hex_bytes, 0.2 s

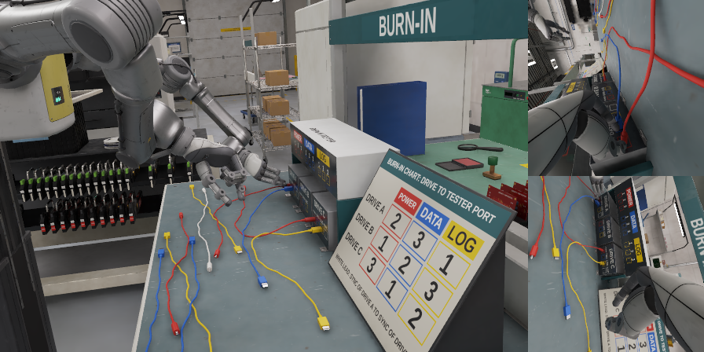R -90 315 943, 41 82 -40, 70 0 72, 11, tips 15 31 134, 16 70 135, 7 47 80, -11 43 71. L 29 470 1528, 87 48 5, -9 6 99, 9, tips 15 -32 134, 16 -69 135, 7 -46 76, -11 -43 70. Base. Camera 523, -2 28 96, 100 7 0

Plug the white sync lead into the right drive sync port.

800800800800800800E428008008008008008008008008008008008007907DE6B1800800800E9C80080080080280C800800800800800800800800800800
